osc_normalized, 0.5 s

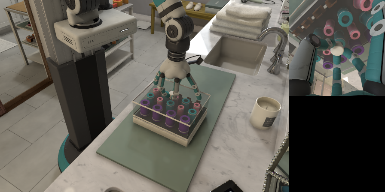R 552 42 145, 1 -2 -100, 25 -97 2, 22, tips 0 -18 145, 93 -31 144, 11 16 146, -11 15 145, -89 -29 145. Base. Camera 970 -501 672, -57 54 -62, 69 73 0

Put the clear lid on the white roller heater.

[0.000, 0.000, -0.051, 0.000, 0.000, 0.007, 0.91, 0.000, -0.035, 0.025, 0.000, 0.000, 0.000, 0.022, 0.031, 0.028, -0.017, 0.025, 0.021, 0.000, 0.000, 0.000, 0.000, 0.000, 0.000]
